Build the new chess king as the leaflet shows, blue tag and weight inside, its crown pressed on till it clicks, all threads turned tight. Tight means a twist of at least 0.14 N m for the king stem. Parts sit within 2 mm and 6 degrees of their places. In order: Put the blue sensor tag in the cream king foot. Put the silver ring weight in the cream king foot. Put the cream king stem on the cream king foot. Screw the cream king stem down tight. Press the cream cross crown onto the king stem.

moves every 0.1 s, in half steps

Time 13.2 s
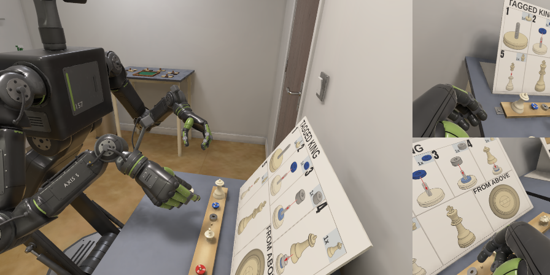C525 R493598377567564537548500412020t515522625i516571625m506543575r490540566l479539560e388607353 L492595442491562422401500511042t515481624i521425625m504425625r488424622l472422609e427609528

R536534526
R542538528502502501500
R536532526
R524522518500500500500
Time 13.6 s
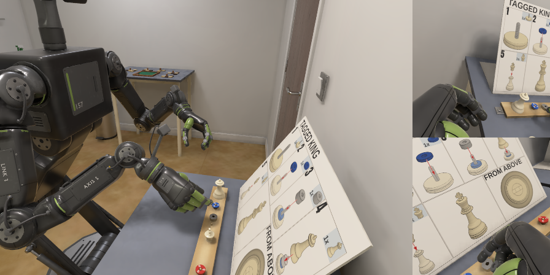C525 R501606382567564537548501412020t515522625i516571625m506543575r490540566l479539560e394610360 L492596442491562422401500511042t515481624i521425625m504425625r488424622l472422609e427609528

R511510509 L497496500
hold
hold
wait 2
R498498499
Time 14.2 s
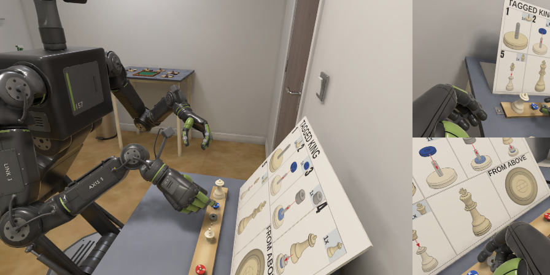C525 R503608383567564537548500412020t515522625i516571625m506543575r490540566l479539560e394610361 L492595442491562422401500511042t515481624i521425625m504425625r488424622l472422609e427609528

hold
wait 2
R503512500
R510524501e500502500
R513528503498500499500e502502501
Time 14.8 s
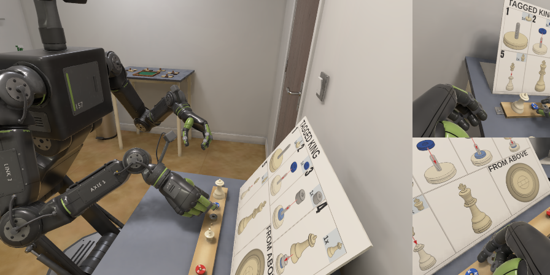C525 R504611383567564537548500412020t515522625i516571625m506543575r490540566l479539560e394610361 L492595442491562422401500511042t515481624i521425625m504425625r488424622l472422609e427609528

R513522503
R510516506
R509512505
R505504504
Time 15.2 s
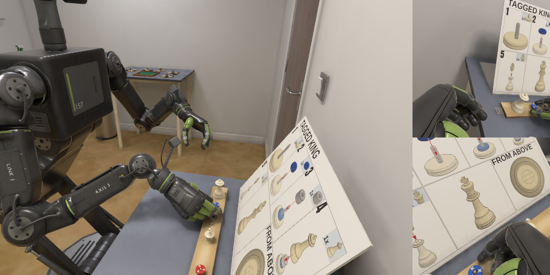C525 R507615384568564536548499412020t515522625i516571625m506543575r490540566l479539560e395611362 L492595442491562422401500511042t515481624i521425625m504425625r488424622l472422609e427609528

R500502503
hold
Rt499506500i499497501
hold
Rt499506500i500495500
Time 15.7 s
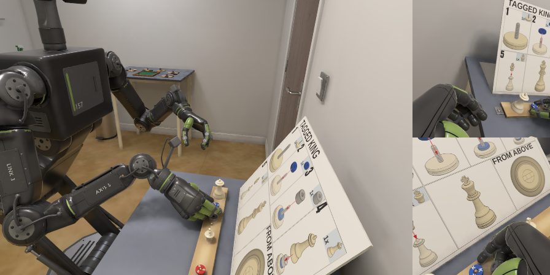C525 R507615384568564536548500412016t516526625i515569626m506543575r490540566l479539560e395611363 L492595442491562422401500511042t515481624i521425625m504425625r488424622l472422609e427609528

Rt499506500i500493500
Rt499505500i500493500
Rt499505500i501494500
Rt499506499i501492499
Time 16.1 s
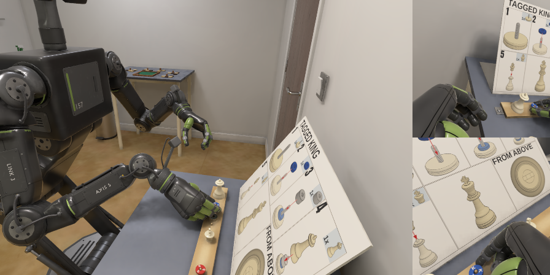C525 R507615384568564536548499412008t516530625i515563626m506543575r490540566l479539560e395611363 L492595442491562422401500511042t515481624i521425625m504425625r488424622l472422609e427609528

Rt499505498i501494498m500500499l500500499
Rt499509497i501490497m500500497r500501498l500500497
Rt499510497i501490497r500500497l501500497
Ri501490497m500500497r500500497
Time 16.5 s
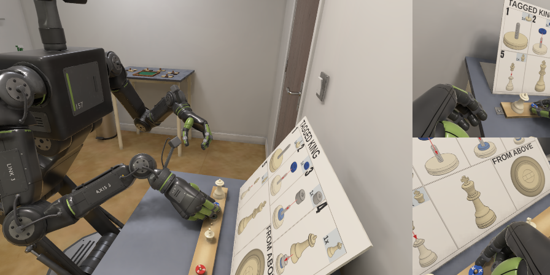C525 R507615384568564536548500412006t516531625i516562626m506543572r490540564l479539558e395611363 L492595442491562422401500511042t515481624i521425625m504425625r488424622l472422609e427609528

Rm500500497r500500497l501501497
Rm500500497r500500497
hold
Rm500500497r500500497l500500498
R497490500
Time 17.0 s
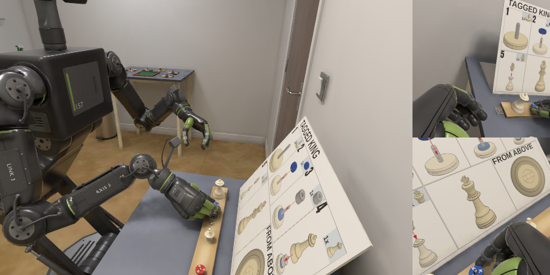C525 R507615384568564536548499412006t516531625i515562626m506544568r491540560l479540554e395611363 L492595442491562422401500511042t515481624i521425625m504425625r488424622l472422609e427609528

R497474500m500500497r499501497l500500498
R482466509t500508498i501492498m500500497l500501498
R458476519t501505499i501495499m500501498r499502499l500501499
R437486531m500501500r500501501l500500501e461508503
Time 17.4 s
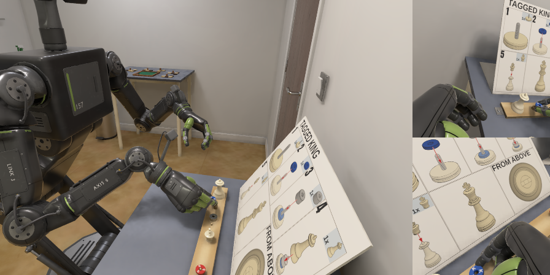C525 R503610386567564536548500412007t515531625i515562626m507544565r490541557l479541552e394611363 L492595442491562422401500511042t515481624i521425625m504425625r488424622l472422609e427609528

R424490537m500500502r500500502l500500502e451510505
R428494536502500501500t501507498i501493498e453510509
R445498527e464508509
R467496517t501508498i501492498
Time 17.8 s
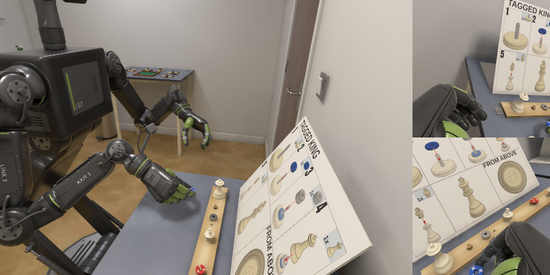C525 R489609393567564537548500412007t516531625i516562626m507544566r490541559l478541554e385613364 L492595442491562422401500511042t515481624i521425625m504425625r488424622l472422609e427609528

Rm500500499r500501499l501500499
Rt500505499i500494499m499500500l501500500
Ri500494498m500500501r500500501
Rl500499501
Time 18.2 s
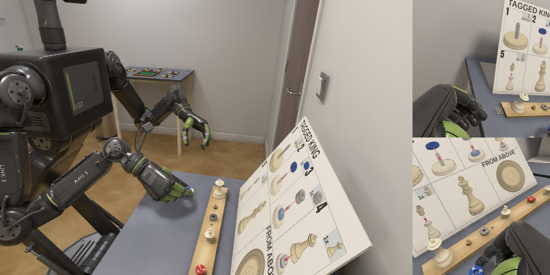C525 R487609394567564537548500412007t516531625i515562626m506544566r490542559l479541553e384613365 L492595442491562422401500511042t515481624i521425625m504425625r488424622l472422609e427609528

R496498507
R495498522
R494500537
R495500543
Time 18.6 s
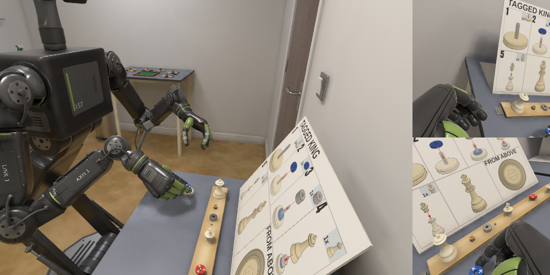C525 R487609398567564537548500412007t516531625i515562626m507544567r490542560l478540554e384615368 L492595442491562422401500511042t515481624i521425625m504425625r488424622l472422609e427609528

R496504536
R496510520
R498510509
hold
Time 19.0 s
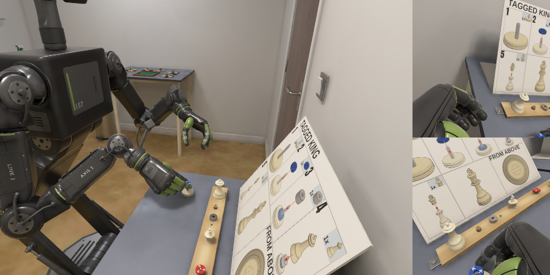C525 R486611403567564537548500412007t516531625i515562626m507544567r490542560l478540554e384616372 L492595442491562422401500511042t515481624i521425625m504425625r488424622l472422609e427609528

hold
hold
R498502499
R498506499
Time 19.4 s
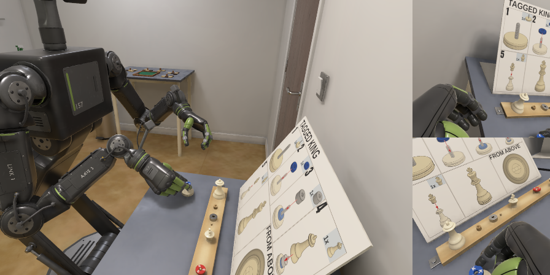C525 R486611403567564537548500412007t516531625i515562626m507544567r490542560l478540554e384616372 L492595442491562422401500511042t515481624i521425625m504425625r488424622l472422609e427609528

R498508499
R498508499t501506498i500495499m500500501l501500501
R498508499
R498508499
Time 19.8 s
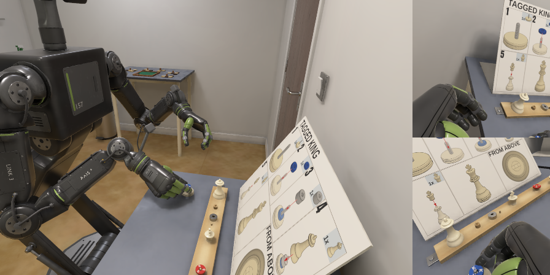C525 R486614403567564537548500412007t516531624i515563626m507544568r490542560l479540555e382616372 L492595442491562422401500511042t515481624i521425625m504425625r488424622l472422609e427609528

R498508499e498498493
R500508500
R500504500t499504499i501494498
hold
hold
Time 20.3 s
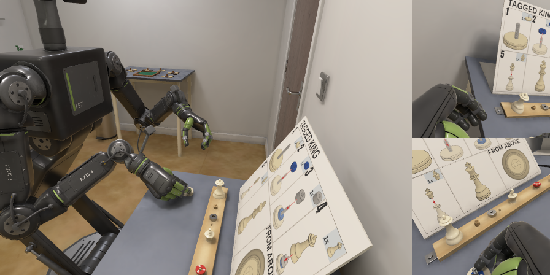C525 R486615403567564537548500412000t517536623i516556624m507544568r490542560l479540555e382616371 L492595442491562422401500511042t515481624i521425625m504425625r488424622l472422609e427609528

R498502499
hold
R498500499t499499500i500501500m500500501r500500501
Rt498494501i499507501m500500502r500500502l500500502
R500498500t498489501i499512501m500499504l500499504
Rt498488501i499512501m500499504r500500502l500499504
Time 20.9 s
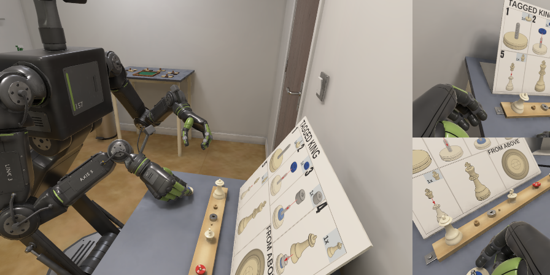C525 R486615403567564537548500412009t517530624i516565625m507543571r490542562l479539558e382616371 L492595442491562422401500511042t515481624i521425625m504425625r488424622l472422609e427609528

R499488502t498489501m500499503r500500502
R497472500t498492501m499500502r500500502
R498458499t499497500m499501502r500500502
R500458500t500501500
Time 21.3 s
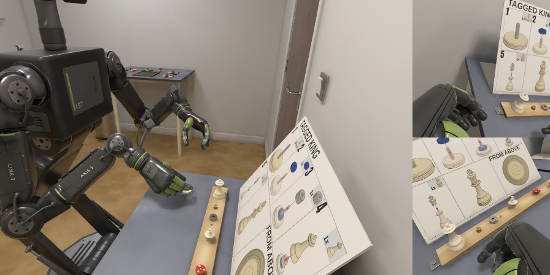C525 R486609403567565537548500412020t515521624i515570625m506543574r490541565l479539559e384616372 L492595442491562422401500511042t515481624i521425625m504425625r488424622l472422609e427609528

R499470502r500499501
Rr500499501
Rt500501500
R498498499
hold
Rt500499500i500502500
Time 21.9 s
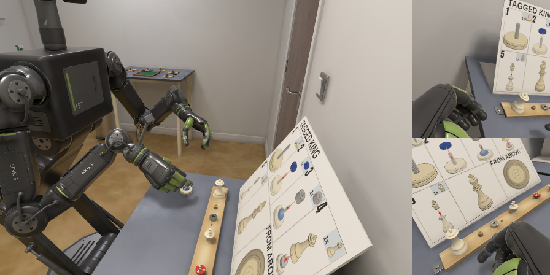C525 R486606403567564537548500412019t515523624i515570625m506544574r490540566l479539559e386616373 L492595442491562422401500511042t515481624i521425625m504425625r488424622l472422609e427609528

Rt499492502i499510502
Rt499479502i499521502
Rt500472499i500529498
Rt501475497i501522497
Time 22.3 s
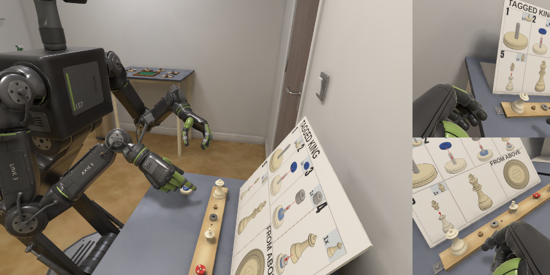C525 R486606403567564537548500412057t515499626i515597626m506544575r490540566l479539559e386616373 L492595442491562422401500511042t515481624i521425625m504425625r488424622l472422609e427609528

Ri501513497
Rt500493498
hold
hold
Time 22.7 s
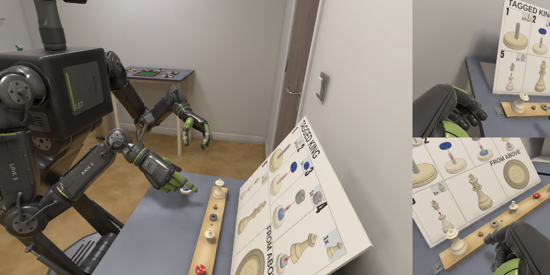C525 R486606403567564537548500412071t515488623i515605624m506544575r490540566l479539559e386616373 L492595442491562422401500511042t515481624i521425625m504425625r488424622l472422609e427609528

R509500484497502503500t500515501i499489501e516494487
R521500466495502509500t500516500
R529502457495504512500t500514497i500488499
R529502454495504512500t500510491i500488489
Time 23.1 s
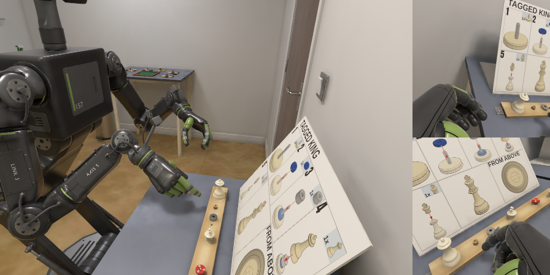C525 R491607396563570533546501411046t515506622i515590624m506544575r490540566l479539559e391614370 L492595442491562422401500511042t515481624i521425625m504425625r488424622l472422609e427609528

R530504452494504513500t501511484i501486483
R530504452494504513500t501510486i501489485
R529502454494504513500t501511491i502490493
R529502454492504512500t499501499i500501501m500500499
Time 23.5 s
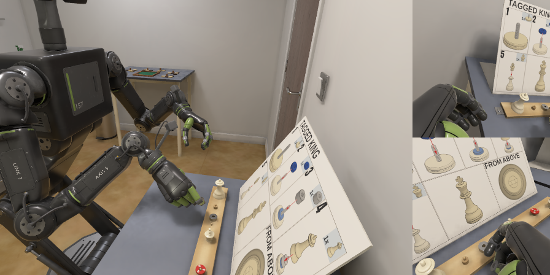C525 R498609386557577528543501410024t516519607i517574608m506544575r490540566l479539559e398612367 L492595442492562422401500511042t515481624i521425625m504425625r488424622l472422609e427609528

R529502454492504512500t500505499i500497499m500500497r500500498l500501498e535480480
R529502454492504512500i500496499m501500500r500500501l501500500
R525502458494504510500t501504499i501497499m500500501r500500501l500500501
R520502467495504509500t500498500
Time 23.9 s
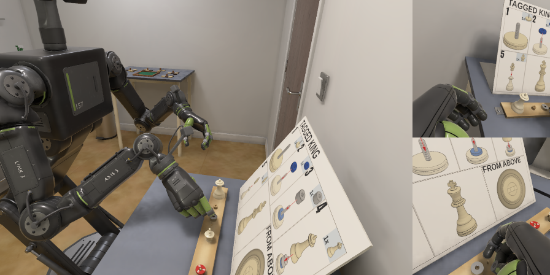C525 R504610376551583523541500409020t516522606i517572608m506544574r490540566l479539560e405608363 L492595442491562422401500511042t515481624i521425625m504425625r488424622l472422609e427609528

R510500482498502506500t500500499i500497499m500500499r500500499l500500499
R502498494t501501500i500499500m501500500r500499500l501500500
Rt500501500i500497500m500499500r500500499
Ri500500501m500500501r500500501
R499500502t500501500i500501500
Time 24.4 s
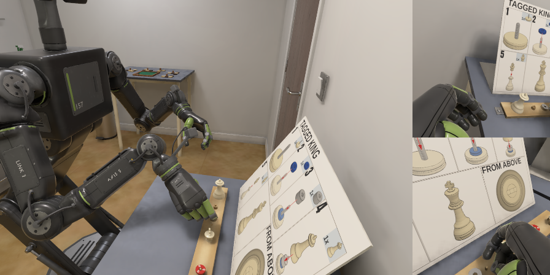C525 R505610374550584522540500408019t517522606i517569608m506543574r490540566l479539560e407607363 L492595442491562422401500511042t515481624i521425625m504425625r488424622l472422609e427609528

R504512501i500501500
R509526502
R510530501
R509526502
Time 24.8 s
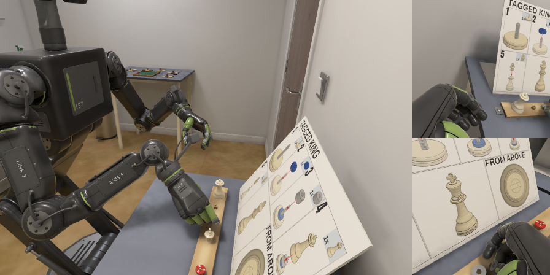C525 R506615375550584522540500409018t517524606i517570608m506544575r490540566l479539560e407608364 L492595442491562422401500511042t515481624i521425625m504425625r488424622l472422609e427609528

R506520502500502497500
R503516503
R502508501500500500500
hold
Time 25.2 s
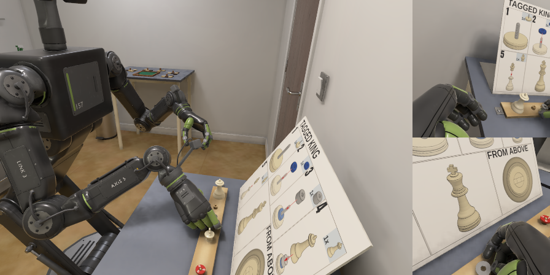C525 R508619375550584522540500408018t517524606i517570608m506544575r490540566l479539560e406608365 L492595442491562422401500511042t515481624i521425625m504425625r488424622l472422609e427609528

hold
Rt500504500i500495500
hold
Rt500504500i500495500
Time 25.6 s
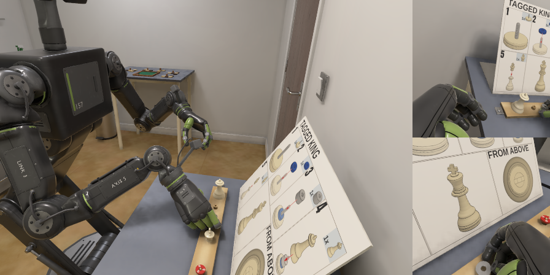C525 R508619375550584522540500408013t517527606i517566608m506544575r490540566l479539560e406608365 L492595442491562422401500511042t515481624i521425625m504425625r488424622l472422609e427609528

Ri500495500
Rt500502500i500495500
Rt500502500i500495500
Rt500503500i500497500
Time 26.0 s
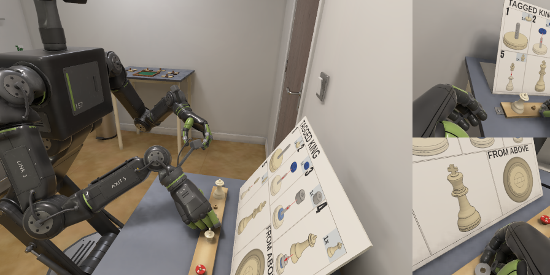C525 R508619375550584522540500408009t517529606i518562608m506544575r490540566l479539560e406608365 L492595442491562422401500511042t515481624i521425625m504425625r488424622l472422609e427609528

Rt500501500i500498499m500500499r500500499
Rt500503499i501496498m500500497r500500497l500500498
Rt500504498i501495497l500500497
R497500500m500500497r500500497
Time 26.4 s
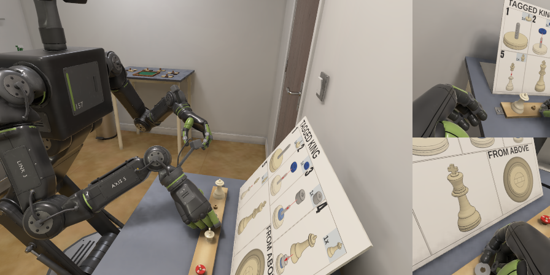C525 R508619375550584522540500408008t518530606i518562608m506544572r490540564l479539557e406608365 L492595442491562422401500511042t515481624i521425625m504425625r488424622l472422609e427609528

Rt500505498i501493497m500500497r500500497l501500497
Rm500500497r500500497
Rm500500497r500500497l501501498
Rm500500497r500500497l500500498
R497498500
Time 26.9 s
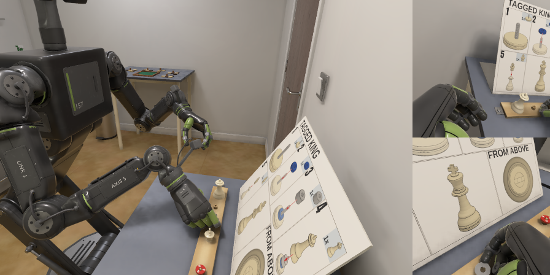C525 R508619375550584522540500408007t518530607i518562608m507544567r490540560l479540554e406608365 L492595442491562422401500511042t515481624i521425625m504425625r488424622l472422609e427609528

R497484500m500500497r500501497l500500498
R495470503t499503498i501494498m500500497l500501498e511492493
R483468520t499502498i501495498m500501498l500501499
R466478537500498500500t500501499m500501501r499502500
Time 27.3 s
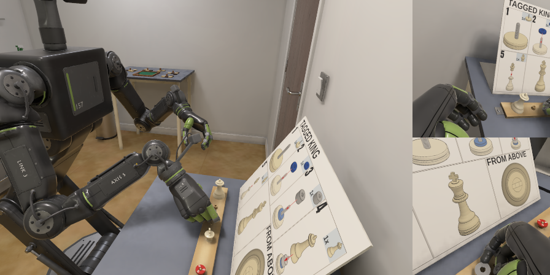C525 R506614377550584522540500408007t518531607i518562608m507544564r491541557l479540552e407608364 L492595442491562422401500511042t515481624i521425625m504425625r488424622l472422609e427609528

R449486557t500501499i501496498m500500502r499501502l500500502
R440488567500496500500m500499503
R439490569e479516522
R444490563500498500500t499502498i500495498
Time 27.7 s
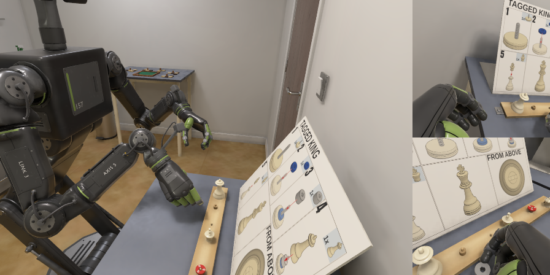C525 R494612390550584523542500409007t518530607i518562608m507544567r490542559l478540554e402611369 L492595442491562422401500511042t515481624i521425625m504425625r488424622l472422609e427609528

R457492550500498500500t499503498m500501499
R470496535i501494497m500501498r500500499l500501499
R483496517i501494498m500501498r500501498l500501498
Rt500501499i501496498r500500499l501500499 L498498499
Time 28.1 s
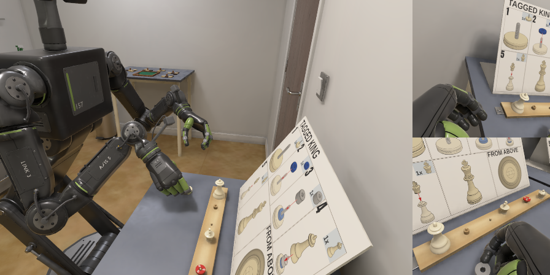C525 R488611398550584523543500410008t518531607i518562608m507545565r490542558l478541553e400613373 L492595442491562422401500511042t515481624i521425625m504425625r488424622l472422609e427609528

Rm500499501r500500501l501500501
Rm500499502
R499498502l500500501
R498498514
